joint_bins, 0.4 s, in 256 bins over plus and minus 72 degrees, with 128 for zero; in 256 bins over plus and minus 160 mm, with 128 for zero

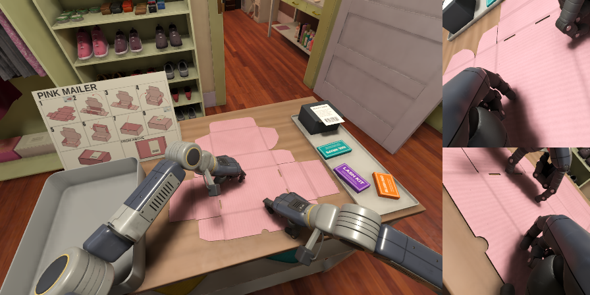R joints 45 36 -90 117 20 -73 26, 408 -12 1, 9 6 -99, 82 56 11, 32, tips 19 14 108, 16 77 107, 6 44 75, -10 40 66, -22 39 60. L joints 43 65 -79 81 84 -65 -35, 532 117 16, 1 0 -100, -41 91 0, 48, tips 14 -4 123, 14 -90 124, 6 -44 74, -10 -40 66, -22 -39 60. Torso joints 511. Base. Camera 173 142 584, 68 -1 -73, -7 -100 -5

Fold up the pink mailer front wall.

127 129 129 129 129 127 128 42 126 130 127 128 128 128 128 128 128 128 128 128 128 128 128 128 128 128 128 128 128 128 117 128 128 128 129 128 128 128 128 128 128 128 128 128 128 128 128 128 128 128
